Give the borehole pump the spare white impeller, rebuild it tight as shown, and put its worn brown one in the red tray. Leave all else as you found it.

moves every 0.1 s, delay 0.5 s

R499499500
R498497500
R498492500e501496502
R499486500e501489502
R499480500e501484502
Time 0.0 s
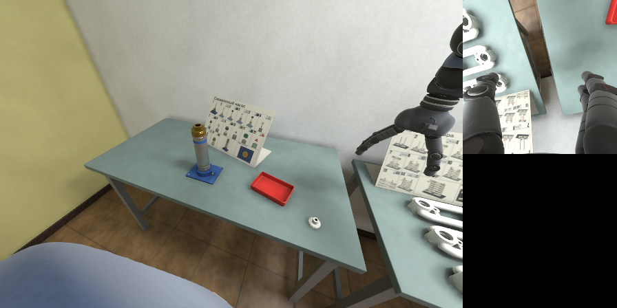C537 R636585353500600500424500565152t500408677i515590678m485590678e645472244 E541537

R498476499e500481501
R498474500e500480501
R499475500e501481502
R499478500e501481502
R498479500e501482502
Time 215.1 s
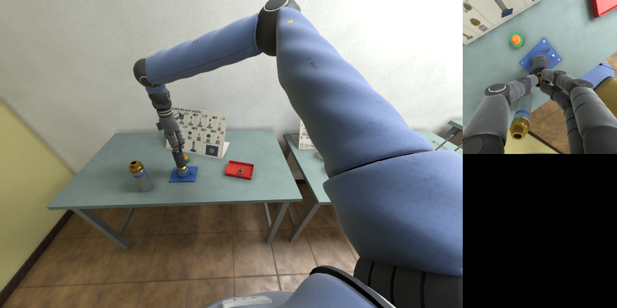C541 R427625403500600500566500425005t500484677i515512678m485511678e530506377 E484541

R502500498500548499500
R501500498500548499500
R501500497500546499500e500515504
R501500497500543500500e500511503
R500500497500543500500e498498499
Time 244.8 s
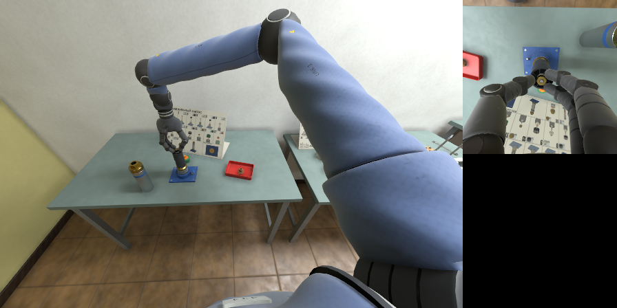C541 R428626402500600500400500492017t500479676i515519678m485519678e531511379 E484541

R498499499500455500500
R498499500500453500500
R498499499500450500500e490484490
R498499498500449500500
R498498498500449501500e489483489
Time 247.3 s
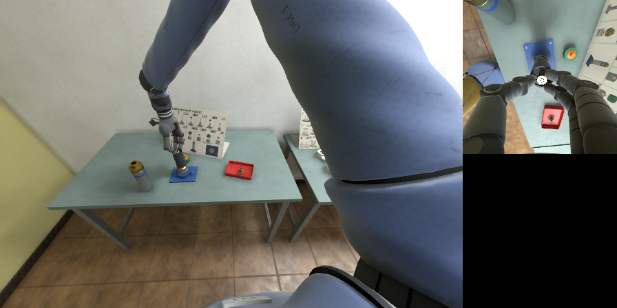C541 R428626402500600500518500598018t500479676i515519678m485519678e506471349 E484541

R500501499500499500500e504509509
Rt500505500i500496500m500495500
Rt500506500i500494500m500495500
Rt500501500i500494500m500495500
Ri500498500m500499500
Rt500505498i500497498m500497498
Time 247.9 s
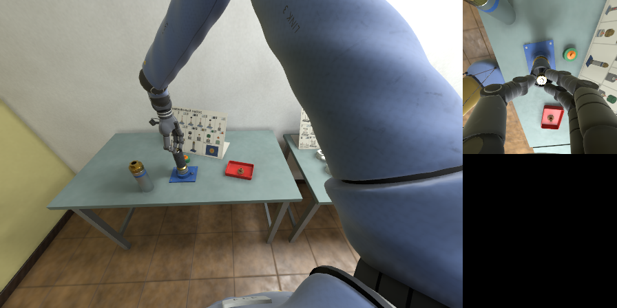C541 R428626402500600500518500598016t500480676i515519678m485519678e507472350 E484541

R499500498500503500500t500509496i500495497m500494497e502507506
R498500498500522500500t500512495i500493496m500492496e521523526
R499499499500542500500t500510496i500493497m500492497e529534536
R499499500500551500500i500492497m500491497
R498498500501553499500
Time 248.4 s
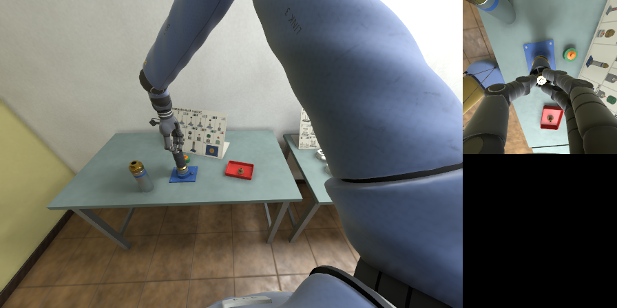C541 R428626402500600500517500599008t500484677i515514679m485514679e508473351 E484541

R498498499501553499500
R499498500500553500500
R500499500500551500500
R500499500500552499500
R500498500500552499500
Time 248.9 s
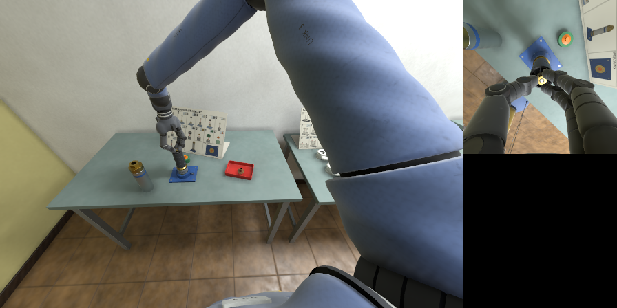C541 R427626402499600499571501571004t500486676i515513678m485513678e517482361 E484541

R500498499500552499500e505521511
R501499499500551499500
R501498499500549499500
R501498499501550499500e504519509
R501498499501550499500
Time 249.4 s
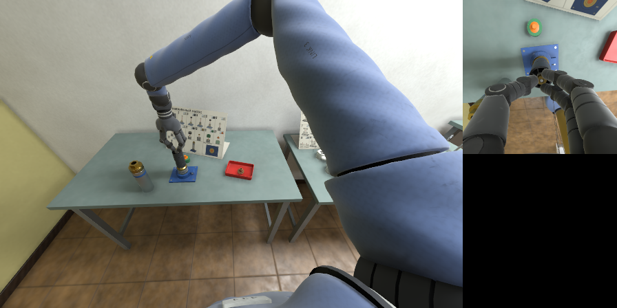C541 R427626403499600500598500478004t500486677i515513678m485512678e524494370 E484541

R502499498500550500500
R502499498500549500500e504518507
R502498498500550499500
R501498497500549499500
R501499497500549500500i500495498m500494498
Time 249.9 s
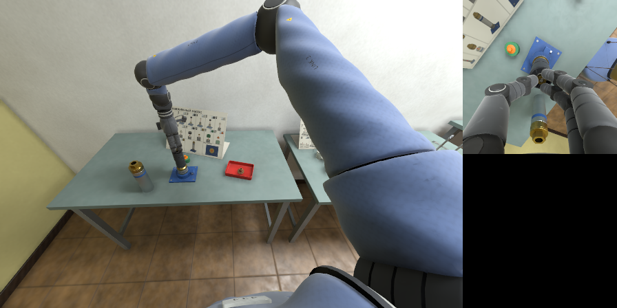C541 R427627403500600500538500407004t500485677i515512678m485511678e529504375 E484541

R501498497500548500500e502516505
R501499497500544499500e498505501
R500499496500539499500e494489496
R499498496500536500500e493477492
R499499496500534500500e492475490
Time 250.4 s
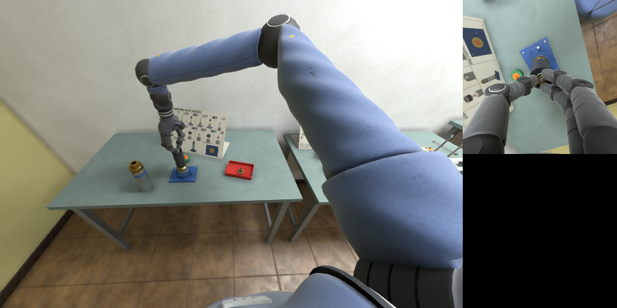C541 R428626403500600500447500415004t500485677i515512678m485512678e532513379 E484541

R499498497500534500500e495489495
R499498497500534500500m500492496e497499499
R499499497500534500500e497498499
R498499497500534500500e498502500
R498499498500534500500t500508497m500493498e499504501
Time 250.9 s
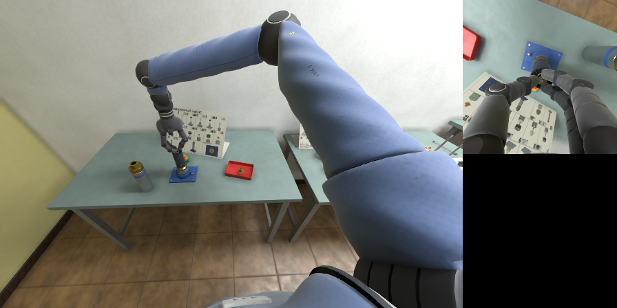C541 R429627403500600500403500477004t500486677i515512678m485513678e532512379 E484541

R499500499500534500500t500506497i500499499m500493497e498499499
R499500499500534500500t500507497m500492497
R499500499500534500500t500508497m500490496e501511504
R499500499500528500500t500508497i500501501
R499500499501514500500t500507497i500502502
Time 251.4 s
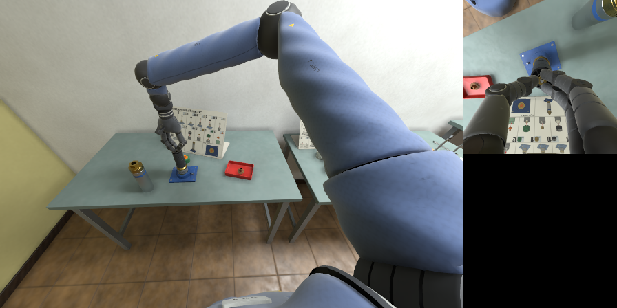C541 R428626402500600500409500541002t500487676i515509676m485514678e531507377 E484541

R499501499501504500500t500503499i500503502m500496499
hold
hold
R499499499500500500500
hold
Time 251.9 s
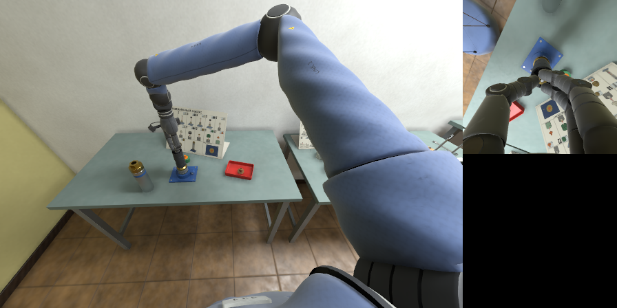C541 R428626402500600500446500584000t500488676i515506675m485512678e531509378 E484541

hold
hold
R499499499500500500500
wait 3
R500501499500498500500i500502501m500497499
R500502499t500500499i500504501m500499499
R500502499500498500500t500495500i500509502m500504500
R499502499500496500500t500492501i500511502m500507500
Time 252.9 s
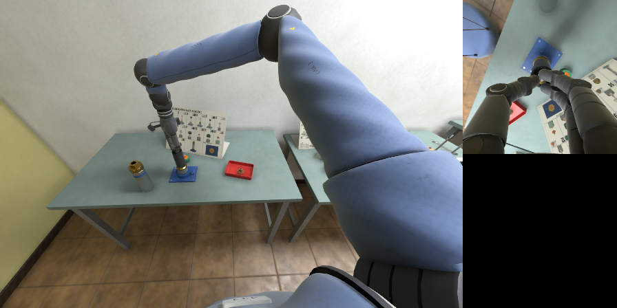C541 R428625402500600500447500585000t500488676i515507676m485512678e531509378 E484541

R500501500500481500500t500492501i500512503m500508501
R500499500500464500500t500495501i500509502m500508501e494489495
R499497499500457500500i500503501
R500497499500455500500m500501500
R500498499500455500500e493486493
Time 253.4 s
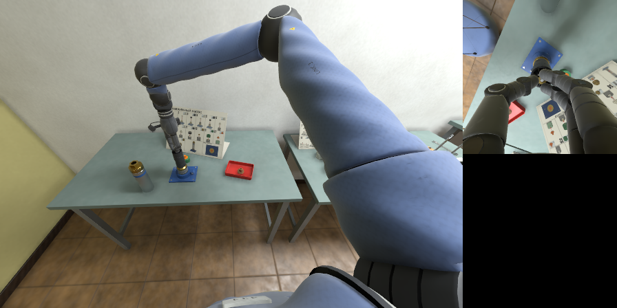C541 R428626402499600500445500583003t500485675i515510676m485512677e531509378 E484541

R500499500500459500500m500499500
R500499499500474500500
hold
R499499499
hold
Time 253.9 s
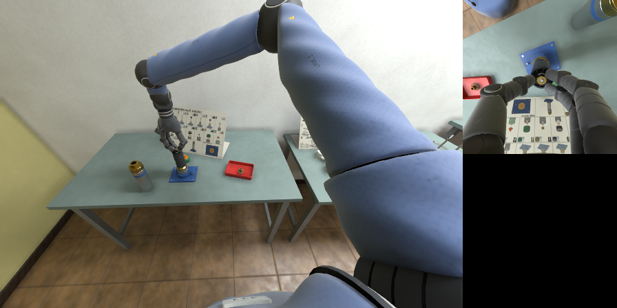C541 R428626402500600500404500528019t500479677i515520678m485520678e530503376 E484541

hold
hold
hold
hold
hold
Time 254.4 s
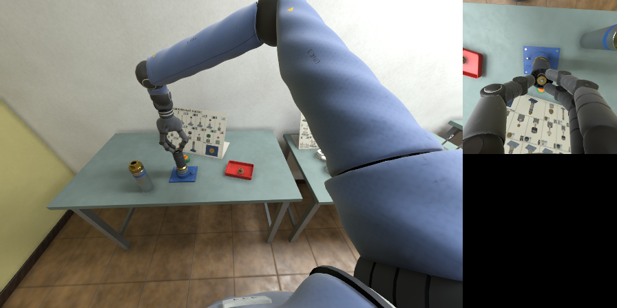C541 R429626403500600500400500497018t500479677i515520678m485520678e528499374 E484541

hold
R499500499501499500500t500505500i500495500m500495500
R499501499
R500501499500499500500t500505500i500494500m500495500
Rt500505500i500494500m500495500
Rt500500499i500494500m500499500
Rt500501499i500499499
Rt500505498i500497498m500496498
R500499498500502500500t500509497i500495498m500494498
R499499498500514500500t500511496i500493497m500492497e500506502
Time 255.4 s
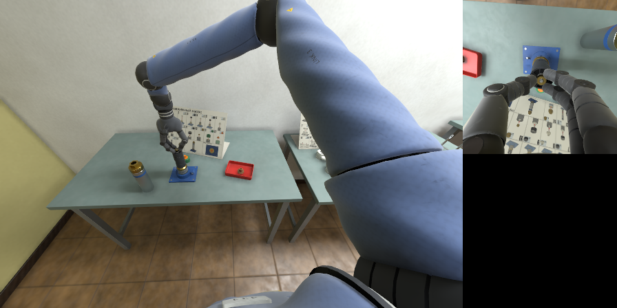C541 R429626403500600500400500496009t500483677i515515678m485515678e528500374 E484541

R499499498500528500500
R499499498501534500500
R499499498500534500500e502515507
R498499498500534500500
R498499498500535500500
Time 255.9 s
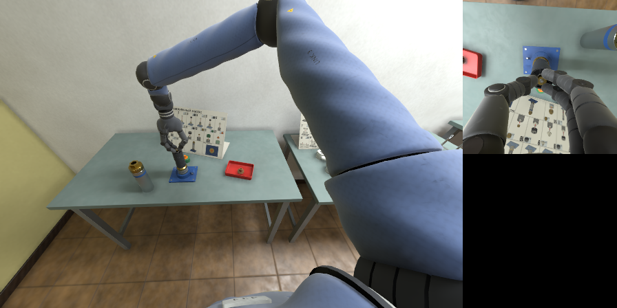C541 R429626403500600500400500500005t500486676i515512678m485514678e528500374 E484541

R499499499500535500500e501513505
R499499499500533500500i500499500m500491497
R499499500501521499500
Ri500502501m500489496
R500500500
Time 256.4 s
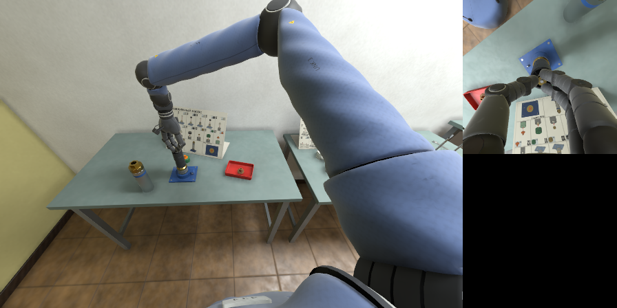C541 R428626402500600500419500558002t500486676i515508676m485514678e530506377 E484541

hold
R500499499
hold
hold
hold
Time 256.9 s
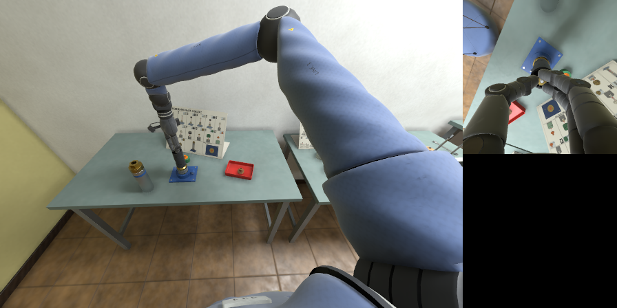C541 R428626402500600500446500584002t500487676i515506675m485516678e531509378 E484541

R499499499
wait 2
Ri500503502m500488495
Rt500508497
R500499499500500500500t500504499i500502501m500494498
R501500500t500499500i500500499m500501500
R501500501500500500500t500498500i500502500m500502500
Rt500497500i500504500m500503500
R501494500500500500500t500497500i500506501m500504500
R500485500t500491500i500515502m500508500e499489496
R499477503500495500500t500483500i500526502m500514499e494474489
R498474509500486500500t500477500i500530502m500521499e491471486
R496484519500476500500t500479500i500525501m500519499e487483490
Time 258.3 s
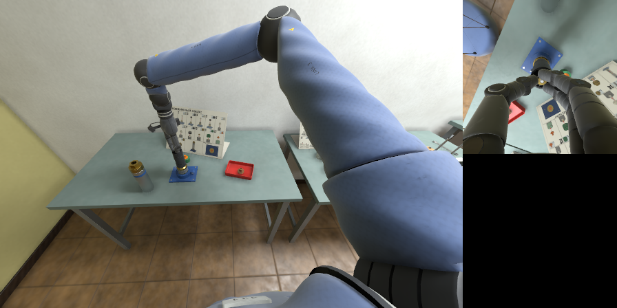C541 R428626402500600500445500584004t500485676i515506675m485517679e531510378 E484541

R495502531500469500500i500514501m500512500e482499496
R495519537500466500500e479515502
R495530536500466500500
R496536532501466500500
R495538527501465501500
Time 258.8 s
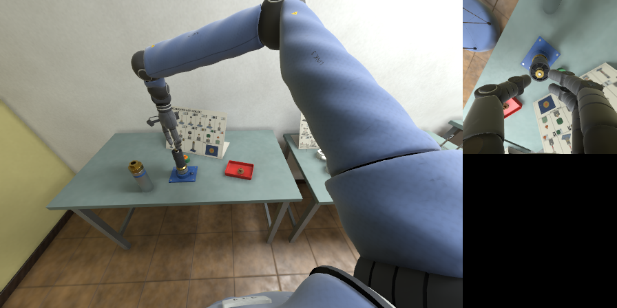C541 R428618404500600500437500578041t500468676i515530677m485532678e530500374 E484541

R496541523501465501500e481529505
R497543519501465501500e488541510
R498543513501469501500e493546512
R499539507501475501500e493536508
R499526501502484500500
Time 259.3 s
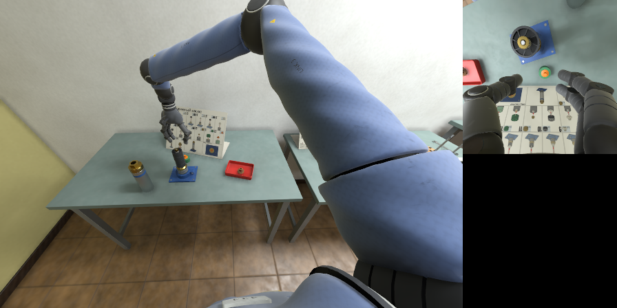C541 R426629423501600499404501527066t500455676i515544678m485544678e519505373 E484541

R499511498502493500500
R499502498
hold
hold
hold
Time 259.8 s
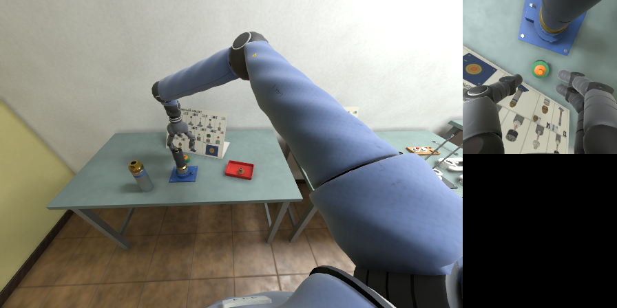C541 R425652432500600499406499467066t500455676i515544678m485544678e512523377 E484541

hold
R500500498t500501500i500499500m500499500
R501508498t500505500i500495500m500495500
R501518499e498525505
R501528500t500505500i500495500m500495500e497534506
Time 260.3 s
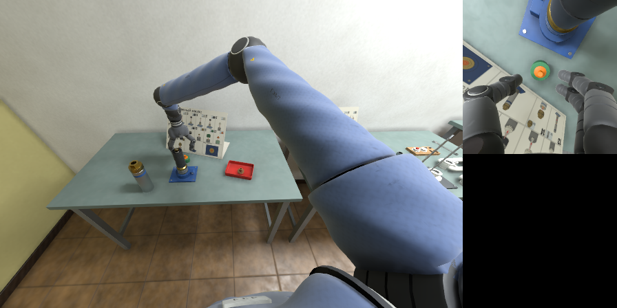C541 R425655433500600500408500461066t500455676i515544678m485544678e512524378 E484541

R500533499t500505500i500495500m500495500e494532504
R500527499500500500500t500505500i500495500m500495500e494525502
R499515498t500505500i500495500m500495500
R500505498t500505500i500495500m500495500
R500500499t500505500i500494500m500495500
Rt500499500i500494500m500499500
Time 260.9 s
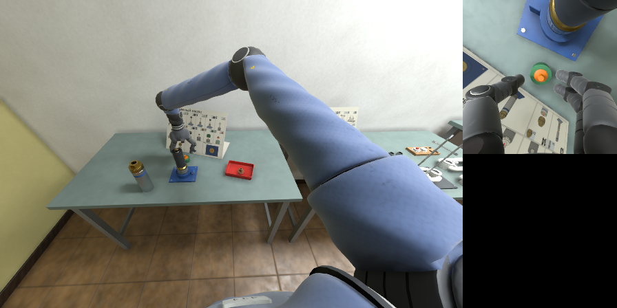C541 R425663433500600500408500461057t500459676i515539678m485539678e513531379 E484541

Rt500505499i500496499m500496499
Rt500511497i500493498m500492498
R499498499t500517495i500490496m500489497
R499493499t500515496i500490497
R500485498t500515496i500488497m500488497
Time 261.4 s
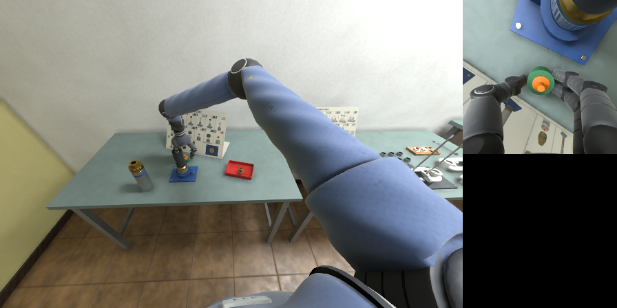C541 R425671433500600500408500461045t500465677i515533679m485533678e512537380 E484541

R500471497500502500500
R500458495500504500500
R500452491500506500500
R501450488500507500500e506471496
R501451484499507499500
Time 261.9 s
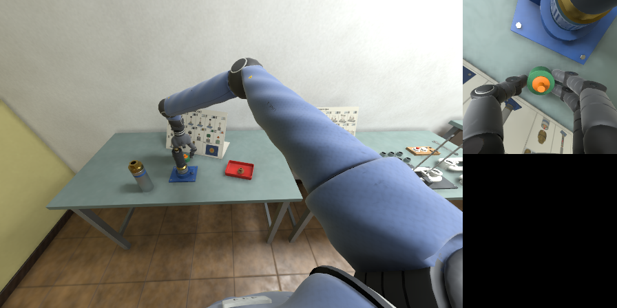C541 R425669432500600500408500461042t500467676i515531678m485532678e512537380 E484541

R501452481499507499500
R502454477499508499500e509470493
R503454475500508500500e509467492
R502456471500507500500
R503460468499507499500
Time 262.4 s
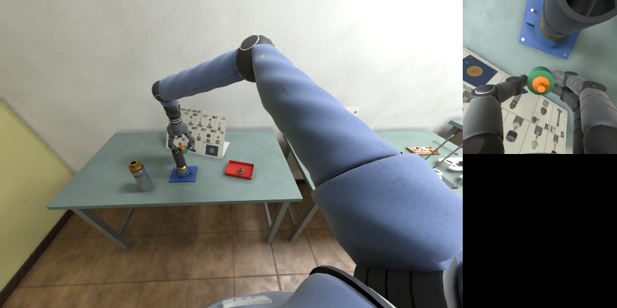C541 R425647429499600501405500470042t500467676i515531678m485532678e518523379 E484541

R503467466499507499500
R502477466499507499500
R502496474499506499500
R501511483499505500500
R500514491499503500500
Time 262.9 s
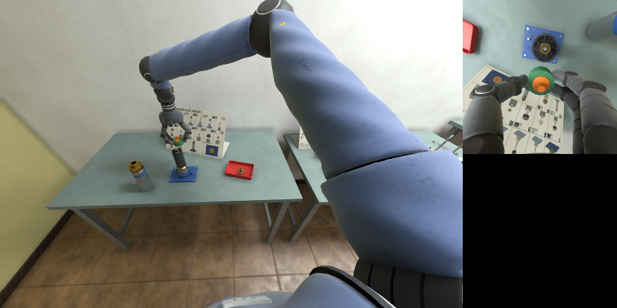C541 R427623416499600501401499484042t500467676i515531678m485532678e525506376 E484541

R499508497e496504501
R499502498499500500500e496502500
hold
hold
hold
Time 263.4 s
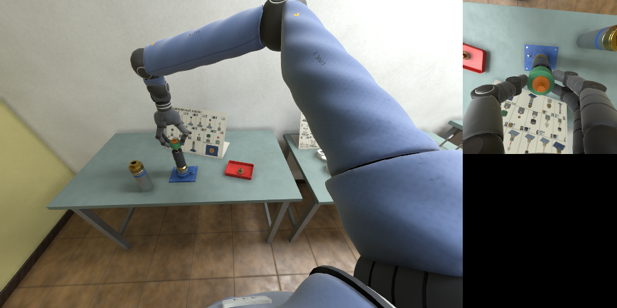C541 R428619403500600501400500495042t500467676i515531678m485532678e531502376 E484541

hold
R499501499
R499503499
R499504499
R499504499
R499503499
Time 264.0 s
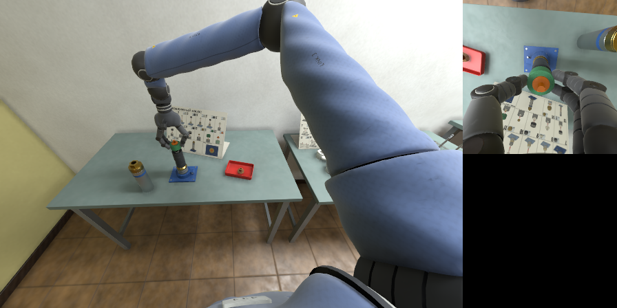C541 R428620403500600500400500495042t500467676i515531678m485532678e531503376 E484541

R499503499
R499503498
R500504498
R500504499
R499503499
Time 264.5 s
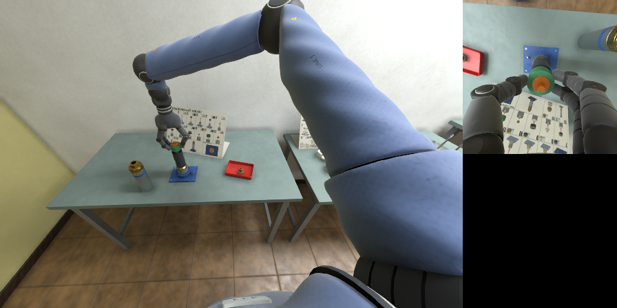C541 R428622403500600500400500495042t500467676i515531678m485532678e531504376 E484541

hold
R499499499
hold
hold
R500499498
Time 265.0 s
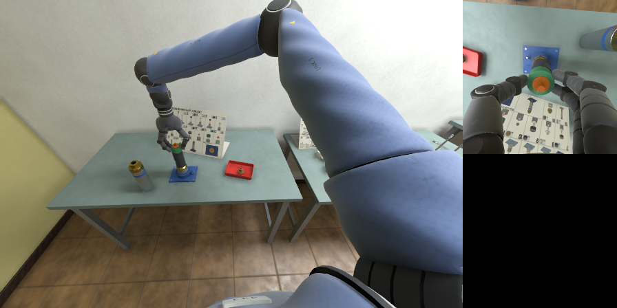C541 R428625403500600500400500495042t500467676i515531678m485532678e531506377 E484541

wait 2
Rt500510498i500493499m500492499
R499499499500499499500t500502500i500498500m500498500
Rt500499500i500501500m500501500
R499498498t500498500i500502500m500502500
R499492498t500497500i500504500m500504500
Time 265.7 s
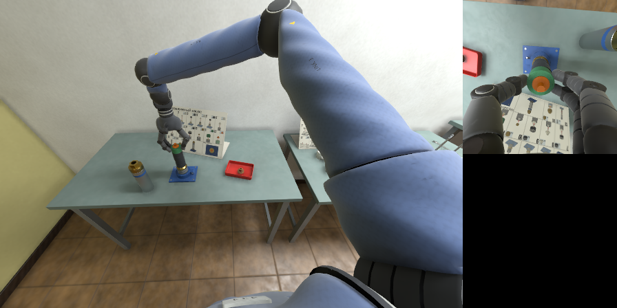C541 R428625403499600500400499495042t500467676i515531678m485532678e531506377 E484541

R499483499t500495500i500506500m500505500
R500472499t500487500i500514500m500513500e500483493
R498464497501498500500t500489500i500512500e496468485
R490461493500491500500e488466482
R480462488500484500500e480472482
R469473483500476500500e470481483
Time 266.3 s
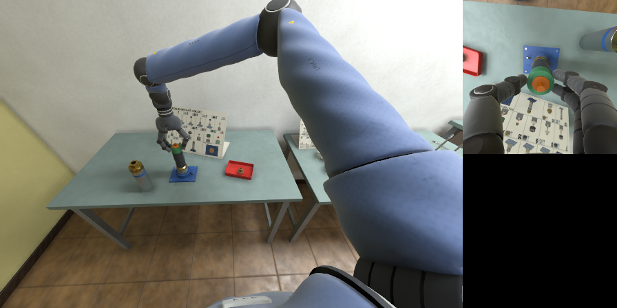C541 R428624403500600500400500494048t500464677i515534678m485534678e530505376 E484541

R460484478500470500500e462487482
R456492476500469500500e457492482
R455498475500469500500e458501486
R456504476500468500500
R458510476500468500500
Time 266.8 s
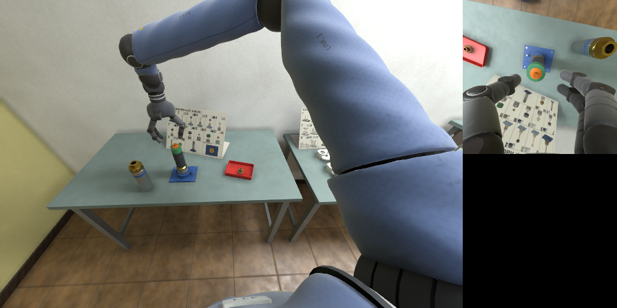C541 R424606401500600500402500481072t500452677i515547678m485547678e526490369 E484541

R459517476500468501500
R462522479500469501500
R473526485500474501500
R484528490500480501500
R494518495501489501500
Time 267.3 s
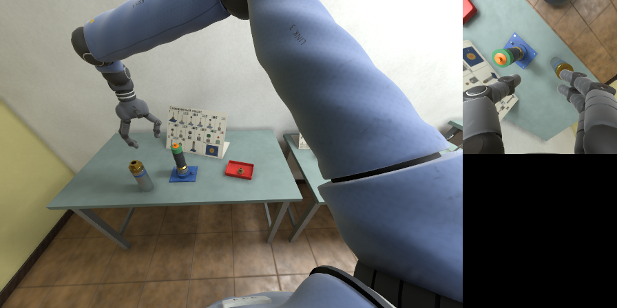C541 R401603388501600500429500430073t500452677i515547678m485547678e505486359 E484541

R499507498
R501500499
hold
hold
hold
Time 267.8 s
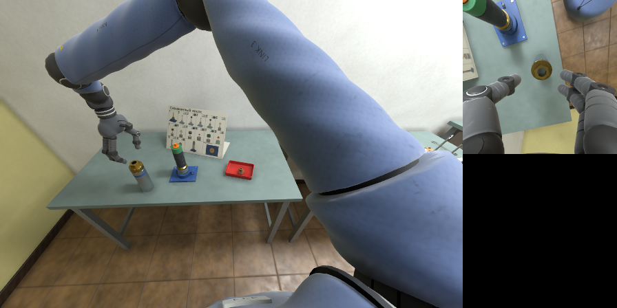C541 R384615379501600499474500403073t500452677i515547678m485547678e488491353 E484541

hold
hold
hold
R501499499
hold
hold
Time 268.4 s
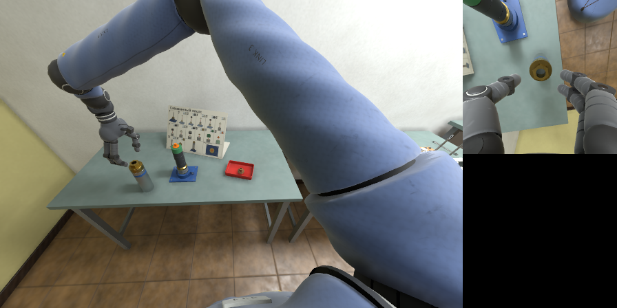C541 R384618379500600500477500403073t500452677i515547678m485547678e487492353 E484541

hold
R502511499t500505500i500495500m500495500e496508502
R503526499e495516506
R502540499t500505500i500495500m500495500e493526510
R500545500500500500500t500505500i500495500m500495500e492530511
R500536499t500505500i500495500m500495500
R500522499t500505500i500495500m500495500
R501509498t500505500i500495500m500499500
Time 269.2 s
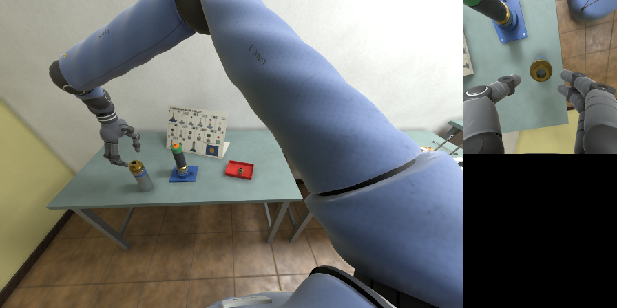C541 R384619379500600500477500403071t500453677i515547678m485546678e487493354 E484541

R501502499t500505500i500499500
Rt500505500m500501500
Rt500511497i500490498m500490498
Rt500523492i500479494m500479495
R500498499t500532487i500471491m500471492
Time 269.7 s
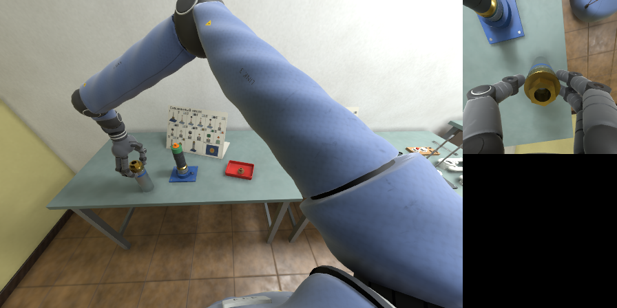C541 R385640379500600500477500403055t500461677i515539678m485539678e484505358 E484541

R500492499i500472492
R501484499t500532487i500472492m500471492
R502467500m500472492
R504451501500499500500e508474492
R509444503e512469491
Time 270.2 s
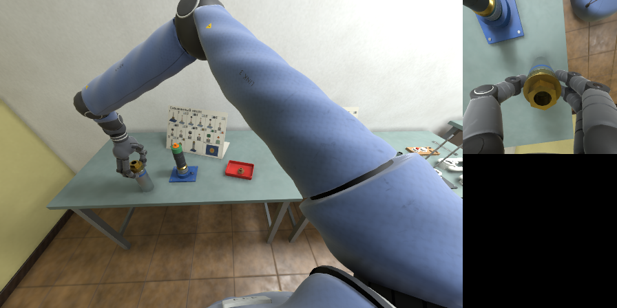C541 R385640379500600500477500403049t500466676i515537678m485538678e484505358 E484541

R514444505500499500500e515469491
R518446509499498500500e518470492
R521448511e520472493
R524450513500499500500e521472493
R526452514500498500500e522474493
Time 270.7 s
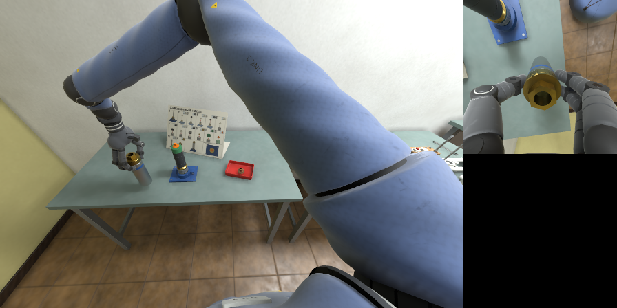C541 R386625379500600500478500402049t500466676i515536678m485538678e488497356 E484541

R529453515e523475493
R531456516500499500500e523477493
R534459518500499499500e524479494
R536463519500498499500e524482494
R538469520e525484496
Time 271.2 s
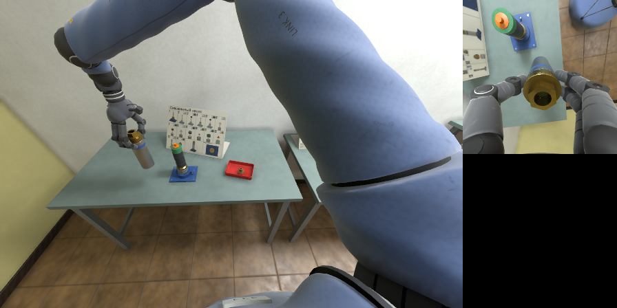C541 R397598386500600500481500402049t500466676i515536678m485538678e500479352 E484541

R539476520499499500500e525488498
R532492517500499500500
R521509511500499499500
R509516505500499499500
R501514501
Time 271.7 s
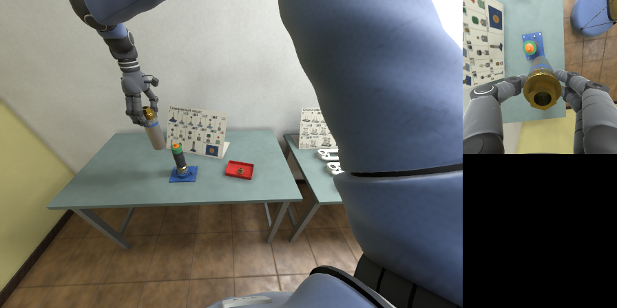C541 R416578396500600500484500401049t500466676i515536678m485538678e515466348 E484541

R499506498
hold
hold
hold
hold
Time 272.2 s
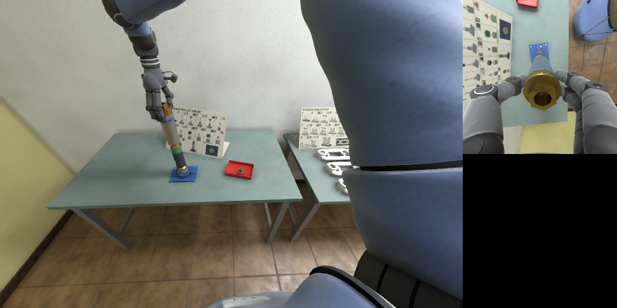C541 R428580403500600500486500401049t500466676i515536678m485538678e526464350 E484541

hold
R498497499
hold
hold
R499497498
